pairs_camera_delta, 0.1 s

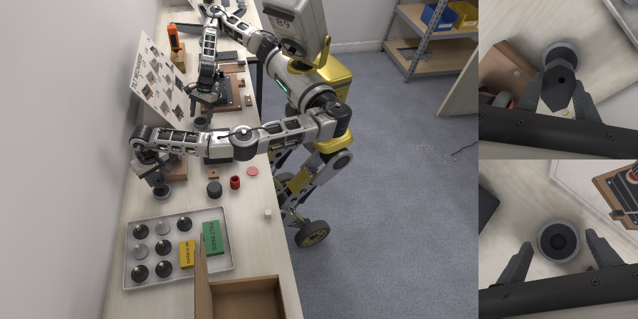R -164 -177 1288, -19 84 51, -83 -41 37, 76. L -281 67 1034, -1 62 79, -76 50 -40, 41. Base. Camera 893, -3 -65 -76

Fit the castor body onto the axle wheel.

R: position x=-1 y=+13 z=+10 rotation rx=-0.1 ry=+0.0 rz=+0.0 | L: position x=+0 y=+12 z=+14 grip=-10 | base forward=+0 left=+0 turn_left=+0.0
